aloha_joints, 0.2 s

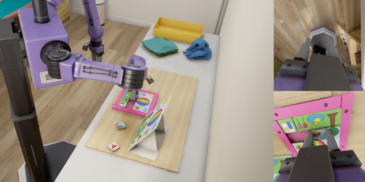R joints 90 38 66 104 -73 -79 -51, 462 -132 840, 0 0 -100, 64 77 0, 38. L joints 141 7 8 133 -47 -16 71, 353 216 867, 0 0 -100, 26 -97 0, 51. Torso joints 776. Base. Camera -46 -1173 1781, 35 70 -62, 91 -40 7
[2.459, 0.127, 0.139, 2.318, -0.826, -0.276, 1.239, 0.54, 1.575, 0.665, 1.158, 1.813, -1.275, -1.383, -0.889, 0.41, 0.776, 0.000, 0.000, 0.000]

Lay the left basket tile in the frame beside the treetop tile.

[2.459, 0.127, 0.139, 2.318, -0.826, -0.276, 1.239, 0.54, 1.571, 0.662, 1.157, 1.810, -1.281, -1.378, -0.889, 0.29, 0.776, 0.000, 0.000, 0.000]
